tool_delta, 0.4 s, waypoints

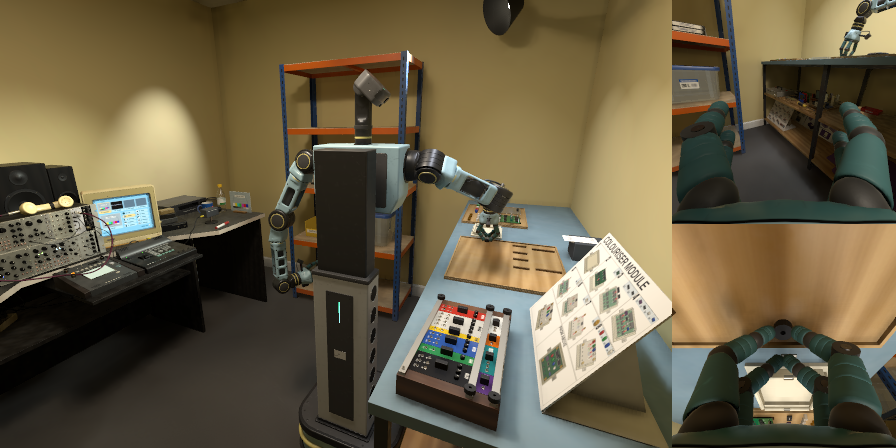R 703 523 1520, 11 97 23, -90 0 43, 15, tips 19 -16 131, 19 15 131, -19 5 131, -19 -7 131. L -69 669 1501, 86 -10 51, 51 -4 -86, 112, tips 19 66 131, 19 -66 131, -19 -66 131, -19 66 131. Base. Camera 1401, -1 28 96, 100 2 0

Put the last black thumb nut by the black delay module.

R498499488500500500485t500504499i500495498m500496498r500504498 L500500500500500500500 B500500500
